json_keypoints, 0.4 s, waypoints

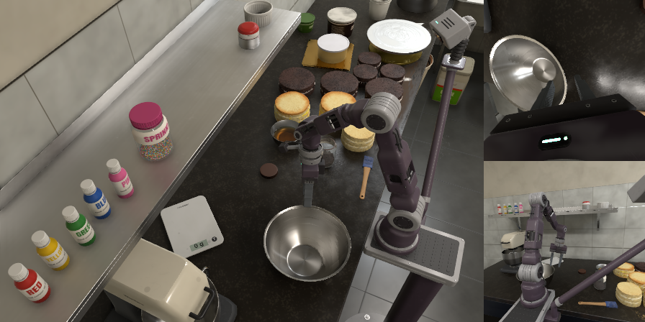R 392 -4 1021, -9 23 -97, 36 -90 -25, 48. Camera 174 739 2071, 34 -57 -75, -89 -45 -6
{"arm": {"points": [402.3, -32.0, 1137.7, 379.3, 26.2, 1029.8, 403.8, -35.1, 1013.0]}}

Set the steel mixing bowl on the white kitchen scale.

{"arm": {"points": [395.0, -14.6, 1057.3, 372.2, 43.6, 949.3, 396.6, -17.8, 932.6]}}
